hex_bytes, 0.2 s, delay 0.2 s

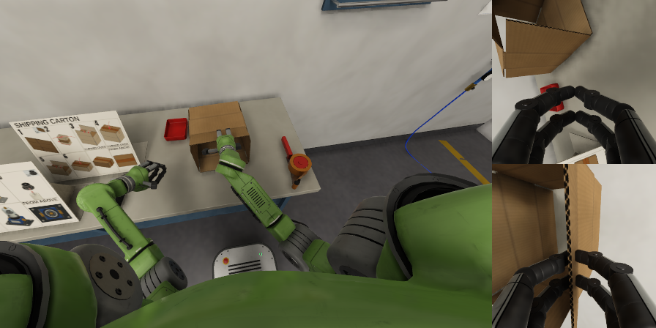R -94 544 474, -19 44 88, -9 -90 43, 0, tips 18 -6 146, 18 7 146, -18 7 146, -18 -6 147. L -369 613 349, 23 64 73, -20 77 -61, 0, tips 18 7 146, 18 -6 146, -18 -4 146, -18 9 146. Base. Head -9 58. Camera 754, 0 85 52, 100 0 0

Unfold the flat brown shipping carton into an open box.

7AC8DA7588657FB7F9FFF7FF7B882E80085F8468008578508007AC854800800800800800800FFF800800800800800800800800800800800800800800800800800
